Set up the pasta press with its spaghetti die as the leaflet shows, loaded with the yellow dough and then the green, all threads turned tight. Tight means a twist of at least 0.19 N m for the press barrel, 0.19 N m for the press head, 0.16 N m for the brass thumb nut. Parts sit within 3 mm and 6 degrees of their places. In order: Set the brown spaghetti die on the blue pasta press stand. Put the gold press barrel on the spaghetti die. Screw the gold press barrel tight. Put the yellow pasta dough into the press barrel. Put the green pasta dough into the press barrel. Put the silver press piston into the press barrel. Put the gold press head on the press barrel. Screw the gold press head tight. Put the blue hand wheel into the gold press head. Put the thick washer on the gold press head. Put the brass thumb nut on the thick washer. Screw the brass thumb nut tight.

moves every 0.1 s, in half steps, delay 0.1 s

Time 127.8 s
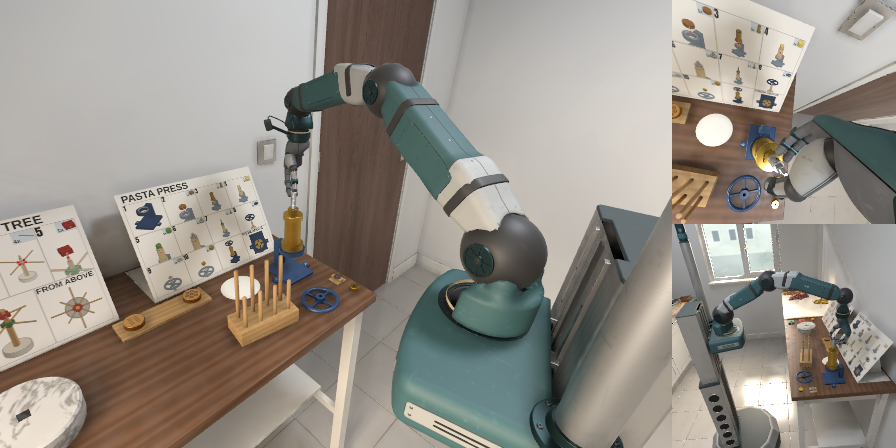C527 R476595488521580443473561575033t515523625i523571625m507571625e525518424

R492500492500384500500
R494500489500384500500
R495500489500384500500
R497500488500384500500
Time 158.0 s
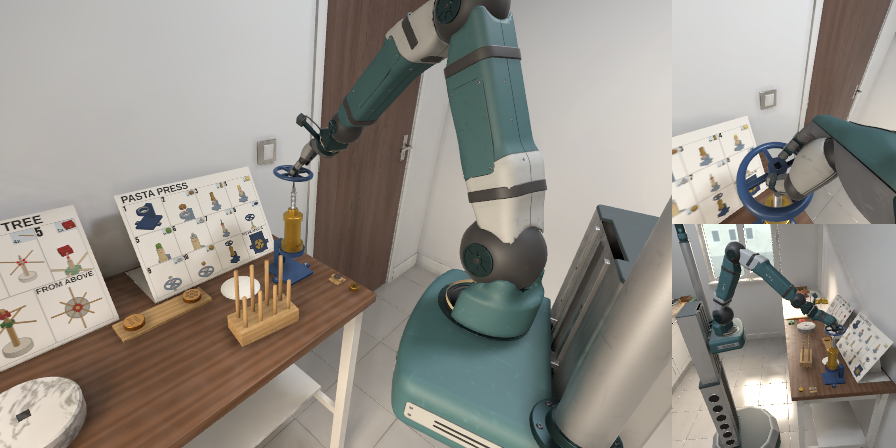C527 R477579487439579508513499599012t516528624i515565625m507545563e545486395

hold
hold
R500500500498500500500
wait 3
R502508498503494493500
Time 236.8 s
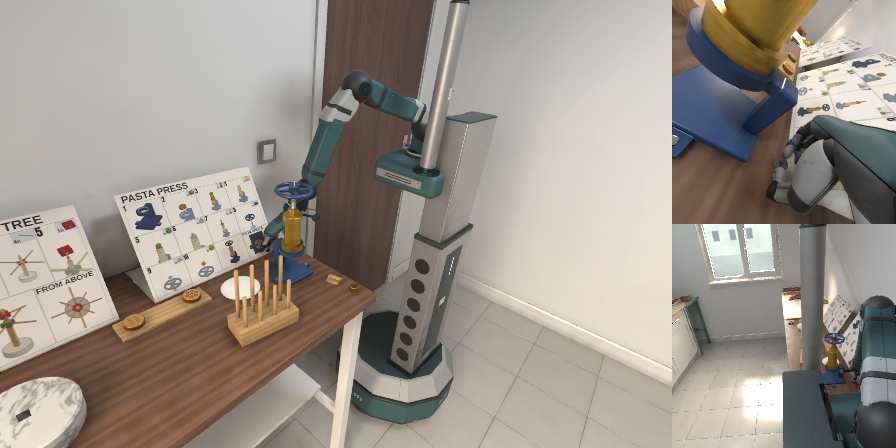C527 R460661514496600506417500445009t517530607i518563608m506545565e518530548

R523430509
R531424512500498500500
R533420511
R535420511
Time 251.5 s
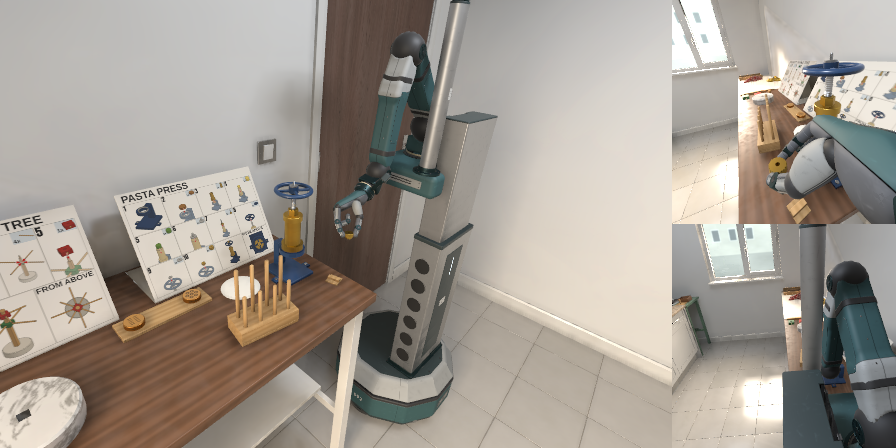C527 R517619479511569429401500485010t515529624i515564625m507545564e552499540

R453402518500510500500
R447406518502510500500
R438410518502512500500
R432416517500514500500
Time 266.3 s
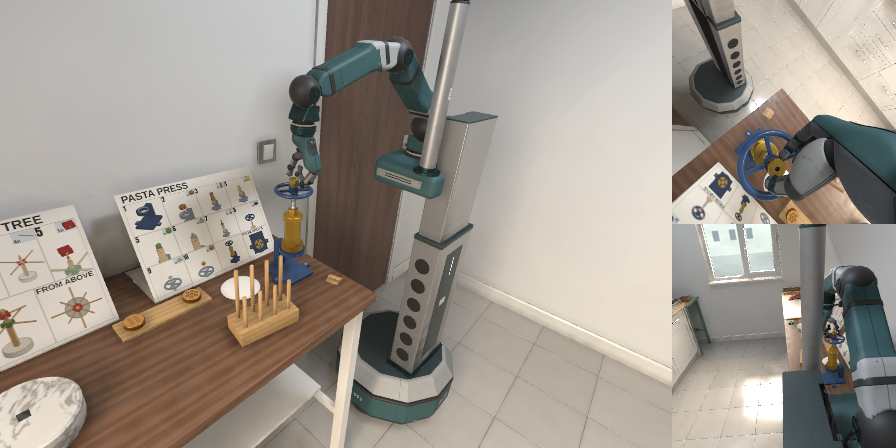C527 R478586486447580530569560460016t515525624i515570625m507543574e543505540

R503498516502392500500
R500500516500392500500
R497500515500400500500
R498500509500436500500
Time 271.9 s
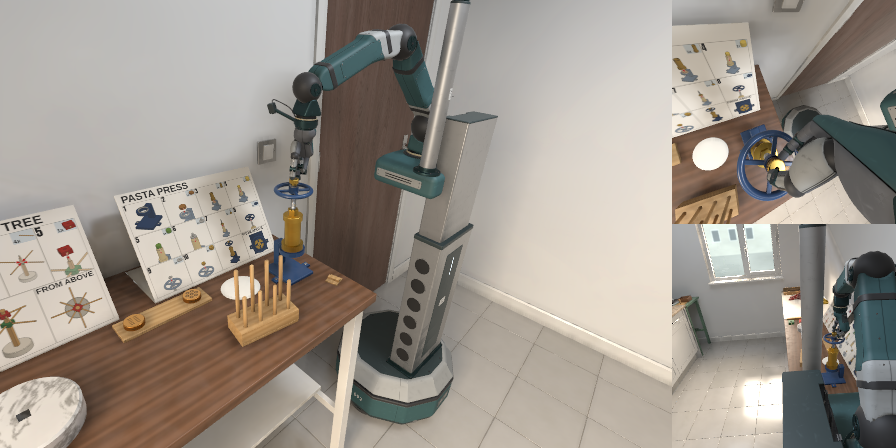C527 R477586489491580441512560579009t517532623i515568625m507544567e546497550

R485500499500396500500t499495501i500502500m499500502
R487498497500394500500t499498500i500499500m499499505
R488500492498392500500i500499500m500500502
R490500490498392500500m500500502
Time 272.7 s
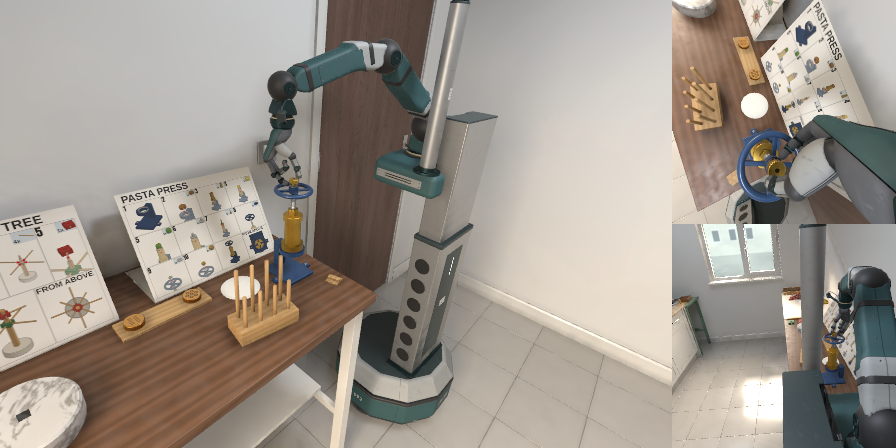C527 R474586487560580491421560512017t515525624i515570625m506543574e536507546

R505500485498384500500
R509500486500382500500
R512500487500380500500
R512500489500380500500
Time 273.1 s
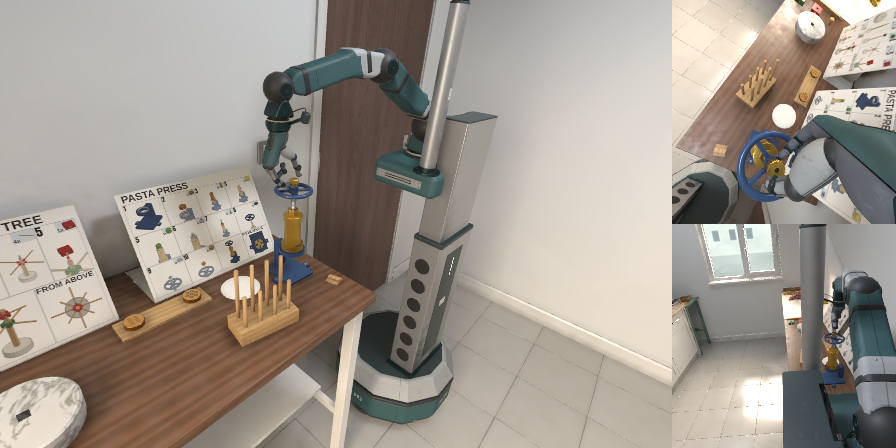C527 R475586486546580539439560449017t515525624i515570625m506543574e533513541

R515498495500382500500
R516498499500382500500
R516500500500382500500
R515500503500382500500
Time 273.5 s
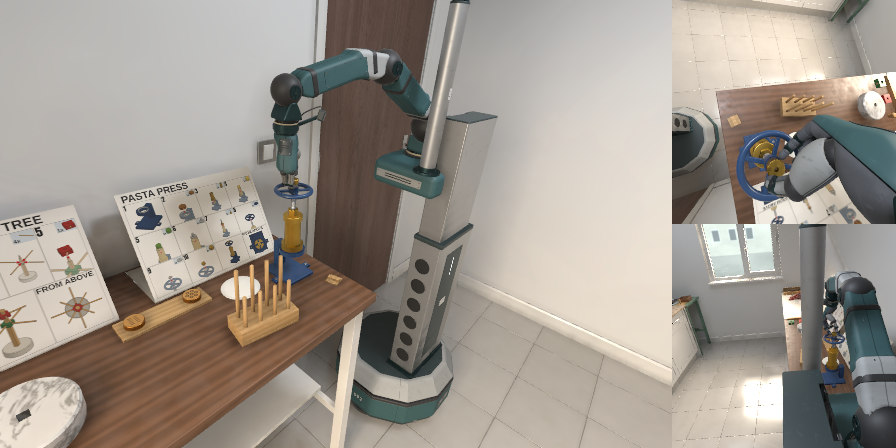C527 R476586486500580560500560420017t515525624i515570625m506543574e536514538

R516500507500384500500
R514498509500386500500
R511498512500386500500
R509500512500388500500
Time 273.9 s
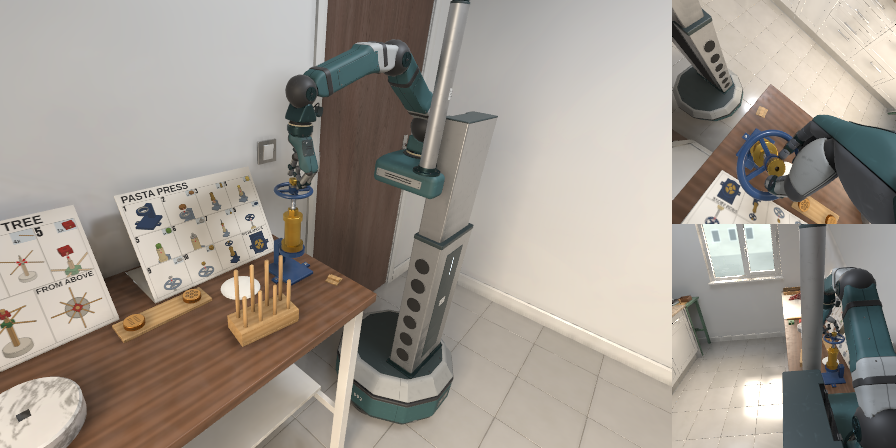C527 R477586486455580540559560447017t515525624i515570625m506543574e541507539

R505500515502388500500
R503498516502392500500
R499500515500392500500
R499500513500402500500
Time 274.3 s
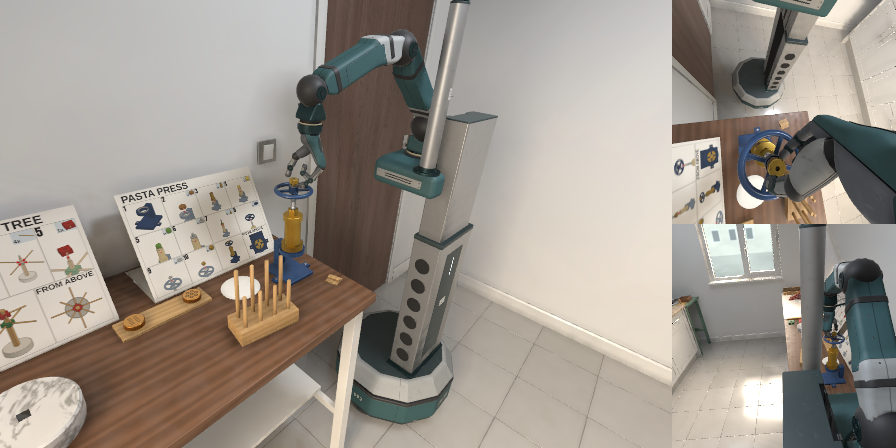C527 R478586487440580495579560506017t515525624i515570625m506543574e546500544

R498498509500438500500
R499500504502476500500
R500500500
R500500498500500500500
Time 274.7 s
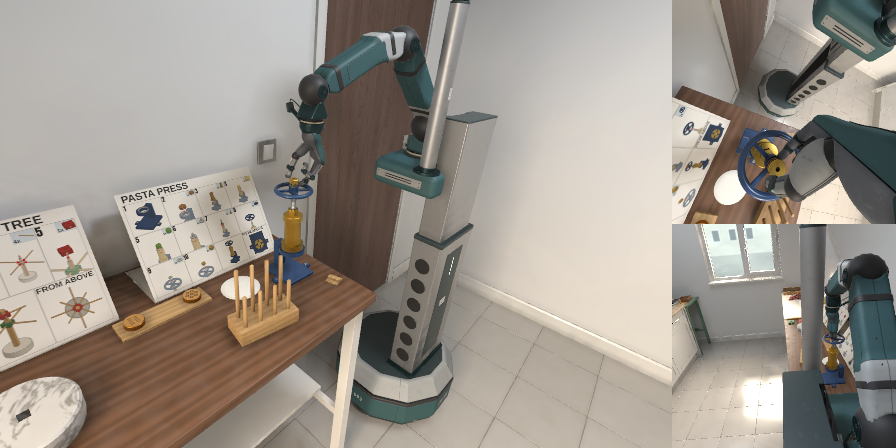C527 R478586488446580473572560535017t515525624i515570625m506543574e547498547

Rt500504500i500495500
hold
R500500502500502500500t500504500i500495500
Rt500504500i500500499
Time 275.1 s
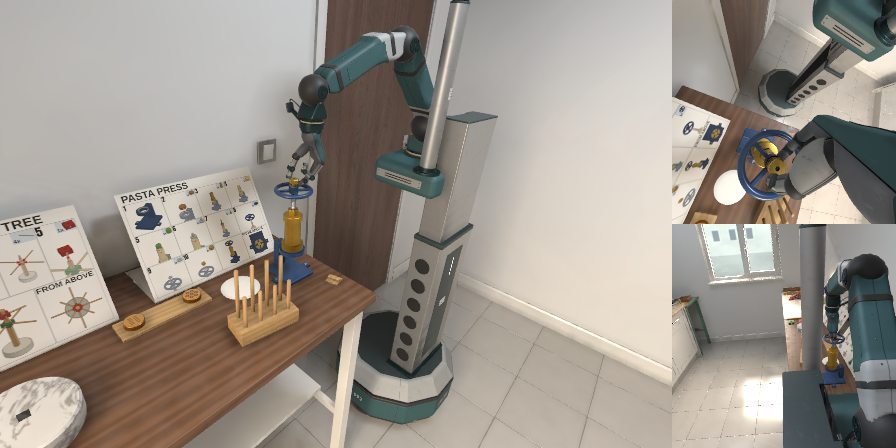C527 R478586488446580473572560535012t516528624i515567626m506543574e547498547

R500498500
Rt500503500
R500500500500502500500t500504500i500501500
Ri500501500
R502500500500504500500t499501500i500499500
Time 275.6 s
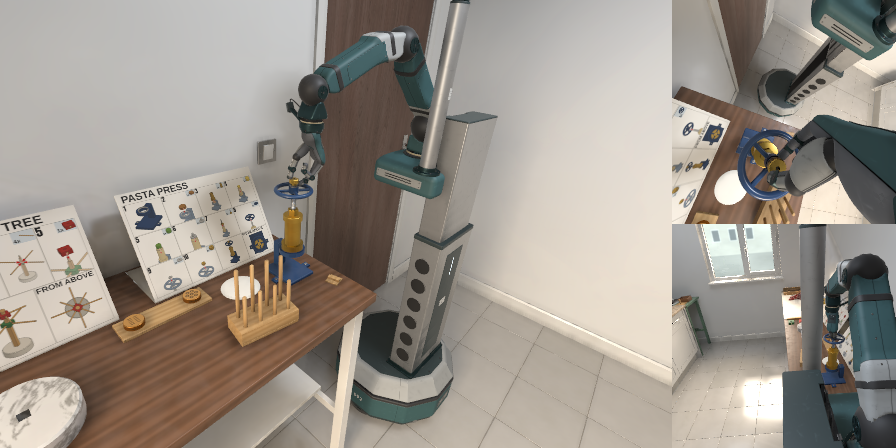C527 R478586488445580474572560534009t516532624i515569625m506543574e547498547

R502500500500512500500t500505498i501495499m500500499
R502500498500526500500m500500497
R502500491500558500500t500506498i500494499
R501500487500586500500t500504499m500500497
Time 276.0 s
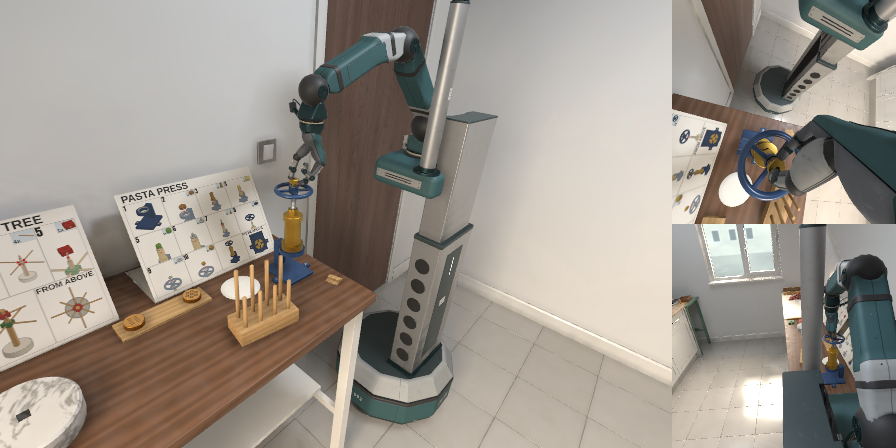C527 R478586488442580482576560523006t515534623i516567625m506544572e547498546

R499502486500602500500m500500497
R497502484500608500500t501503499m500500497
R493502485500610500500
R489502486500610500500
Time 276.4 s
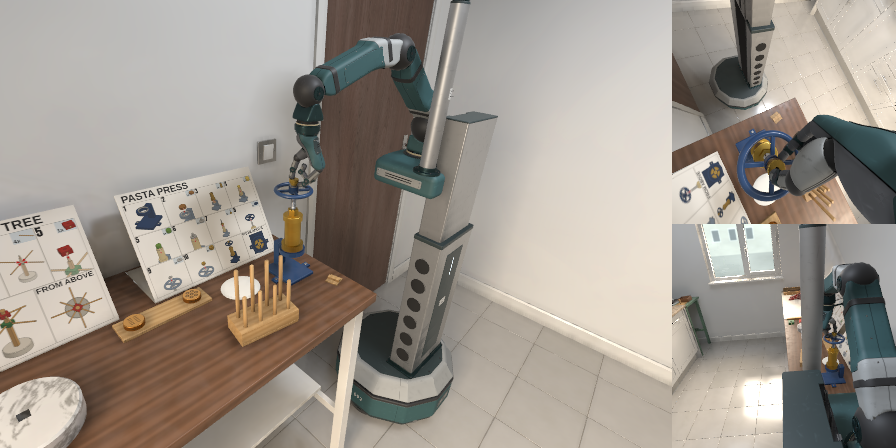C527 R478586486446580526572560466005t515535623i515565625m506544568e544503542

R487502488500612500500
R486502493500612500500t501503500
R483502496500616500500
R482502500498616502500
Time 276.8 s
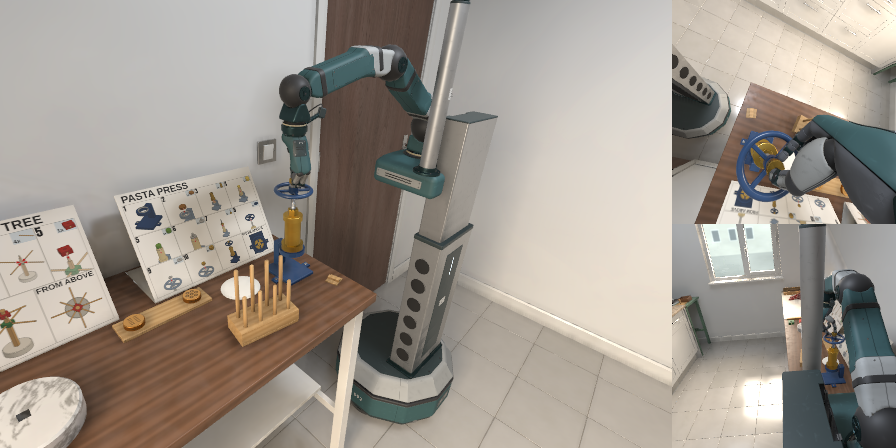C527 R477586485482580558525560424004t515535623i515565625m506544568e539511538

R482502504498616502500t501504499
R485502507500616500500
R486502509500616500500t502504499i500497500
R488502511500618500500
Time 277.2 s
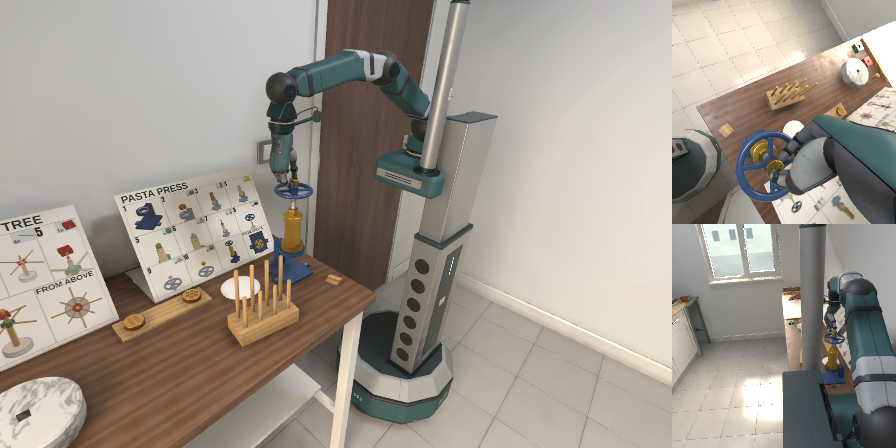C527 R475586485531580552459560432003t514535623i516564624m506543568e534515538

R491502516500618500500
R496502517500614500500t502505499i500497499
R500502516500614500500t503505499
R501502516500614500500
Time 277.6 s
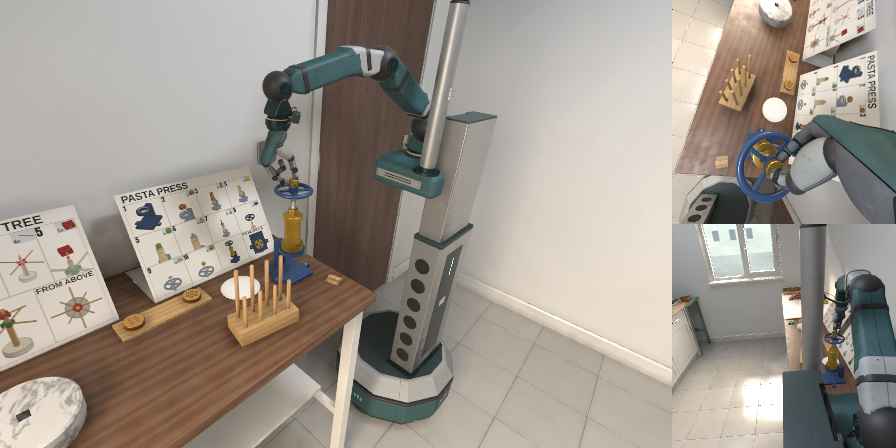C527 R474586487559580511422560485002t514536623i515563625m506543568e534512542

R505502515500612500500
R509502514500610500500
R511504514500610500500t501503499
R513504512500608500500
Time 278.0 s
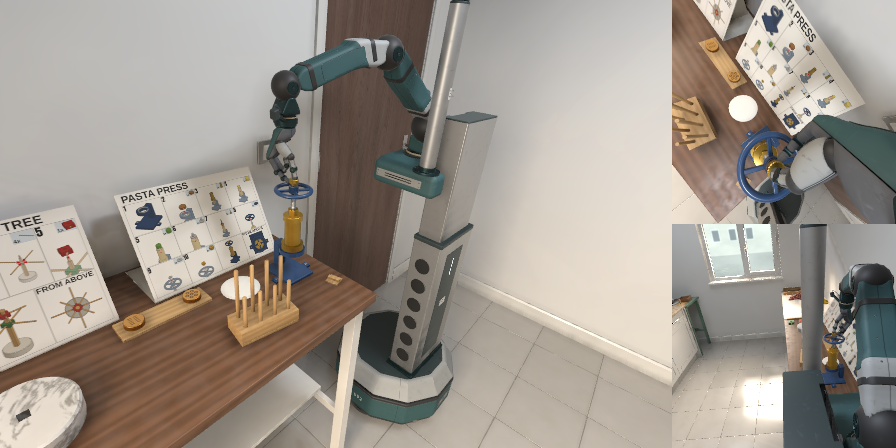C527 R474586488549580465435560547001t514537623i515563624m506543568e537504547

R516504507500606500500t502503499
R517504504500604500500i501497499
R519504502500604500500
R518504498500604498500
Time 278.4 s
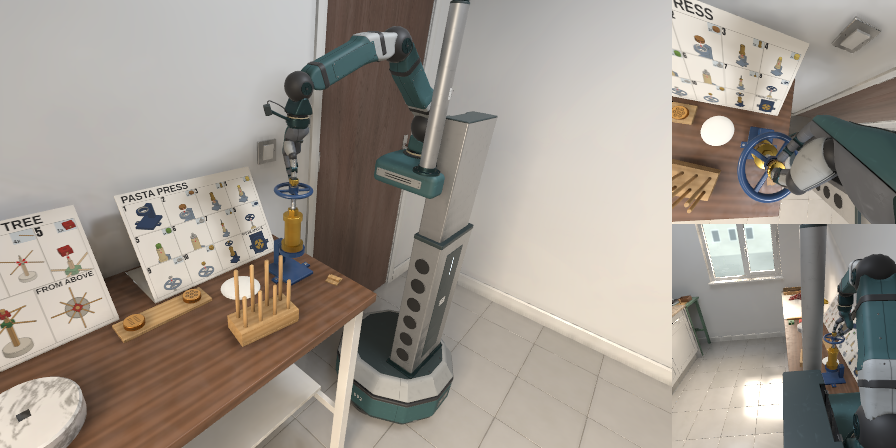C527 R476586489510580440486560578001t514537623i516563624m506543568e543498550

R517504494502602498500
R515504493502594498500
R508504492500560500500
hold
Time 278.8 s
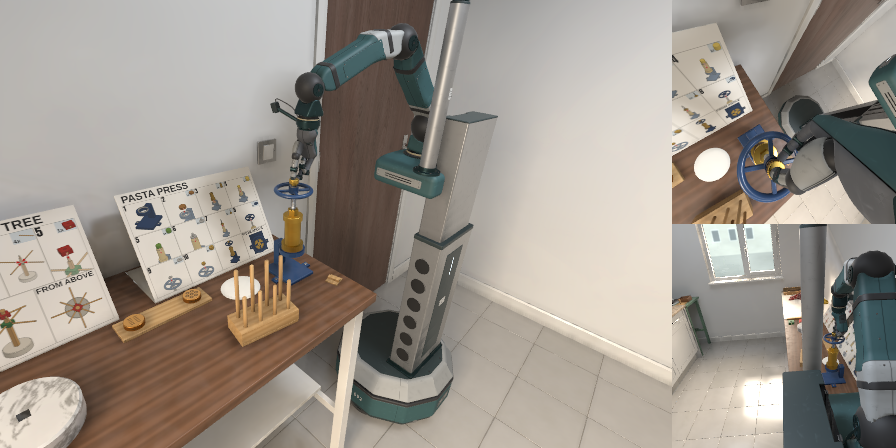C527 R477586489470580448540560569001t515538623i516564624m506543568e547496550

hold
hold
R499504496500496500500t501501500i500498500
R497504497500488500500t501500500i500499500
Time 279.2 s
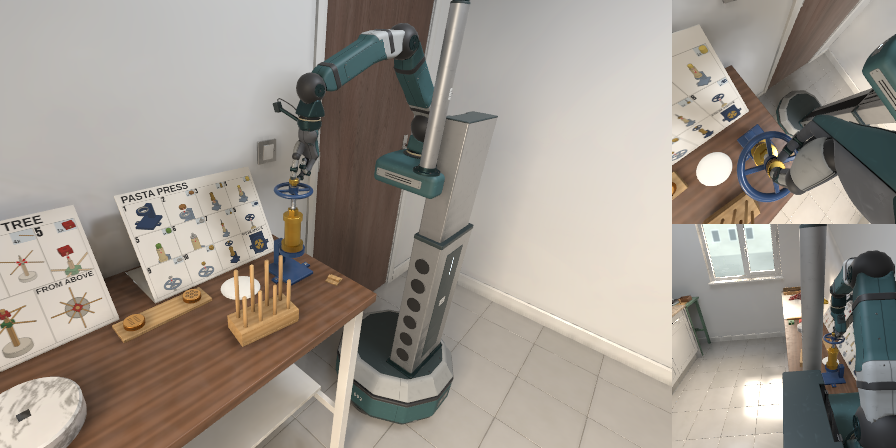C527 R477586489467580449543561567001t515538623i516564624m506543568e547496550

R494504499500454500500t500498500i500502500
R488504501500416500500t500495500i500504500
R485504499500398500500t500496500
R485502497500394500500
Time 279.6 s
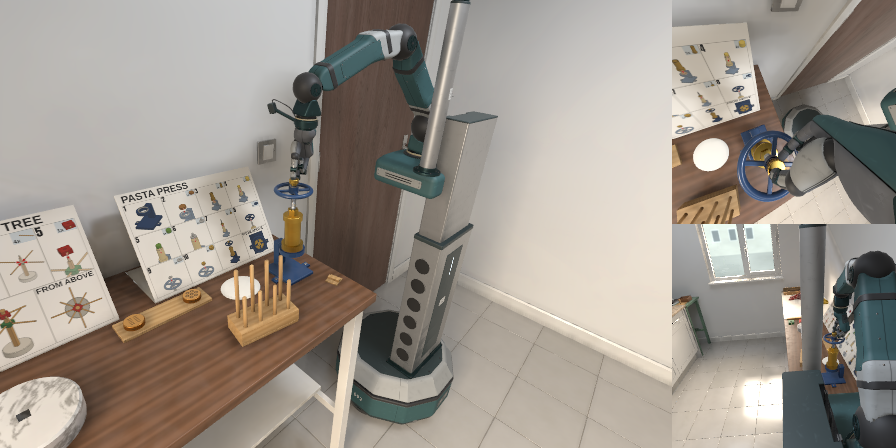C527 R476586489490580440513560579005t515535623i516567625m506543568e546496550

R487500497500394500500t500498500
R487500497500394500500i500497500
R488500492500392500500
R490500490500390500500
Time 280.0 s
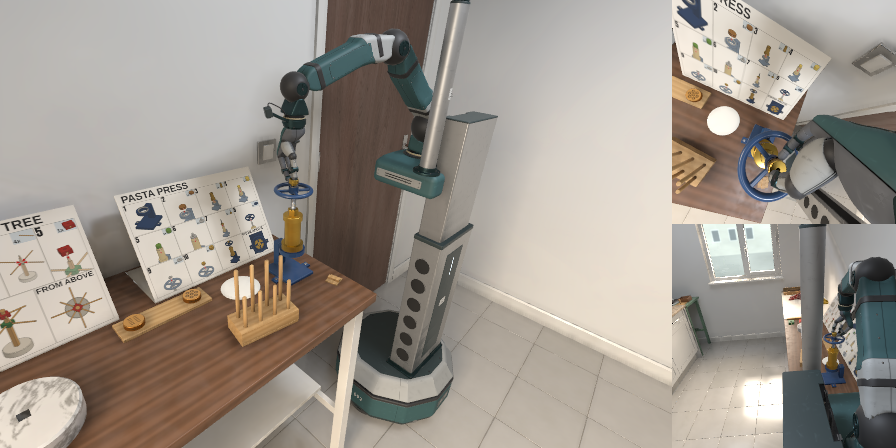C527 R475586488535580451454560566007t515533623i516567625m506543568e541500550

R491500488500388500500
R495500487498388500500t500501500
R499500486498386500500
R501500485498386500500
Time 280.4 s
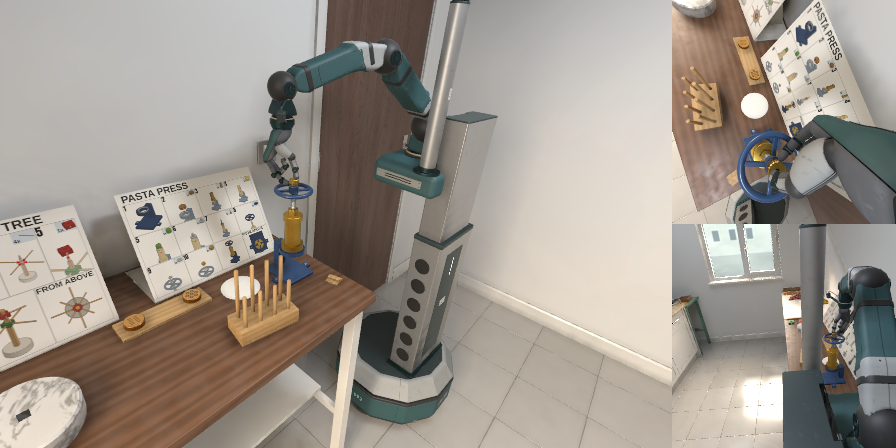C527 R474586487560580491421560512007t515533623i516566625m506543568e536507546

R505500485500384500500
R509500486500382500500
R512500489500382500500
R512500491500382500500
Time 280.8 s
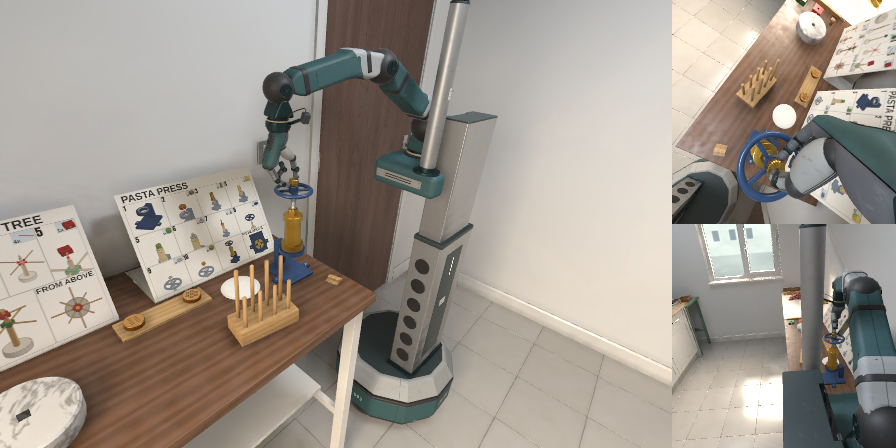C527 R475586486546580539439560448006t515533623i516566625m506543568e533513541

R515500495500382500500
R516500497500382500500
R516500500500382500500
R515500505500382500500
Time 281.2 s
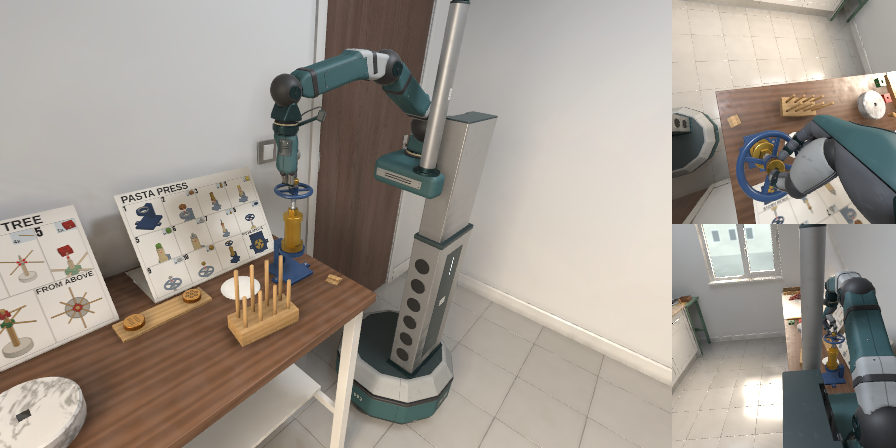C527 R476586485500580560499560420006t515533623i516566625m506543568e536514538

R516500507500384500500t499500500i500498499
R514500509500384500500t499500501
R511500512500386500500
R507500515500388500500
